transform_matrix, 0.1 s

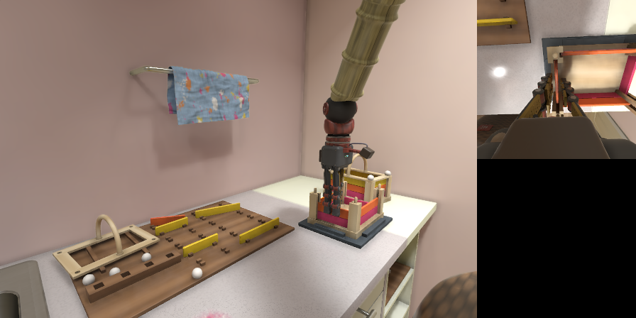R 493 -322 82, -1 0 -100, 10 -100 -1, 18. Base. Camera 115 313 351, 78 -60 -18, -61 -79 -1
matrix: 0.995 0.096 -0.011 0.493 0.096 -0.995 0.005 -0.322 -0.010 -0.005 -1.000 0.082; gripper: 0.018
base: 0.000 0.000 0.000

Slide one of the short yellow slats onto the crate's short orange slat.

matrix: 0.995 0.096 -0.011 0.493 0.096 -0.995 0.005 -0.322 -0.010 -0.006 -1.000 0.087
